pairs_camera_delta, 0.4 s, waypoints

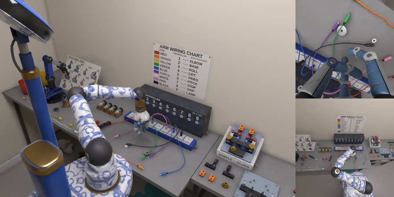R -24 198 1393, 10 89 45, -79 -21 58, 24, tips 0 29 102, 13 7 146, -13 8 147. Base. Camera 1841, 1 -85 -53

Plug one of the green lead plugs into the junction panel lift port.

position x=+9 y=+28 z=-20 rotation rx=-5.2 ry=+30.1 rz=+20.7 grip=-1 thumb thumb_x=+0 thumb_y=+0 thumb_z=-1 index index_x=+0 index_y=+0 index_z=+0 middle middle_x=+0 middle_y=+0 middle_z=+0 | base forward=+0 left=+0 turn_left=+0.0
